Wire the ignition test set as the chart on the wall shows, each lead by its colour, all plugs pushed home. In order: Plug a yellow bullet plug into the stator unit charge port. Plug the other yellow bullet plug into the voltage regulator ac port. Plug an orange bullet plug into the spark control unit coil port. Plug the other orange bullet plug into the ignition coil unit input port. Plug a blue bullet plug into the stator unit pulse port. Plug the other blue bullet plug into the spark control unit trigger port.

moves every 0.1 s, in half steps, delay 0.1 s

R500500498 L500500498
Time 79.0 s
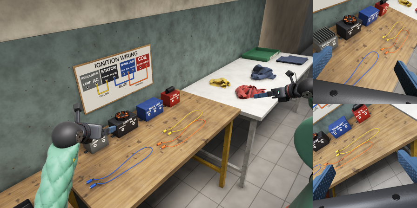C528 R628630498444547568582522552110e739697433 L437621430518546587598503478110e417680291

R500494498 L500494498
R502480498e500480502 L502480498e500484502
R502464498e500464500 L502464498e500466502
R502452496e500450502 L502450496e500454502
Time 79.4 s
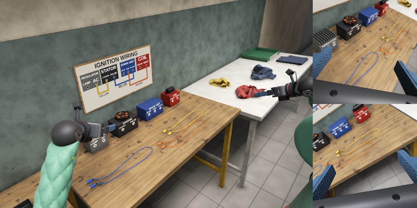C528 R628627498444547568582522552110e739695433 L437618430518546587598503478110e417679291

R500448496e502446506 L500448496e498454504
R500448498e502446506 L500450498e498454506
R500452498e502452504 L500452498e500456504
R502458498e500458500 L502458498e500460502
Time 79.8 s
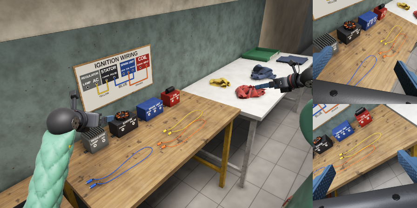C528 R628616498444547568582522552110e739684434 L437607430518546587598503478110e417669292

R502464498e500462496 L502462496e502464500
R500474498e498472492 L500474498e504470496
L500488498
hold
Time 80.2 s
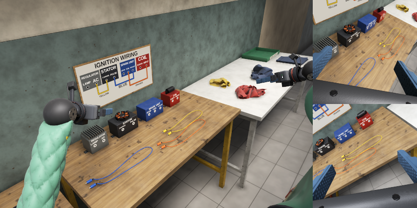C528 R628610498444547568582522553110e739677433 L437600430518546587598503478110e417661291

hold
R502496498
hold
hold
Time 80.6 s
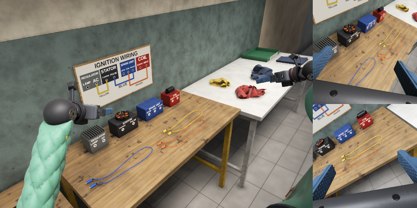C528 R628610498444547568582522552110e739677433 L437601430518546587598503478110e417660291

R500498498
R498498502500502504500
R494496506498502506500
R492494512498504510500
R488490516498504512500
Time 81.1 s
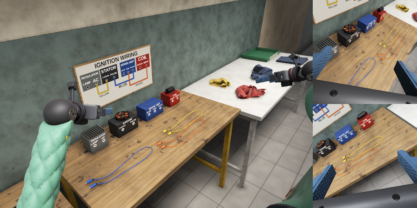C528 R627609499443546568582524552110e738677433 L437601430518546587598503478110e417660291

R486490518496506514500
R482490522496506518500
R480488528496508522500
R478486532494508524500
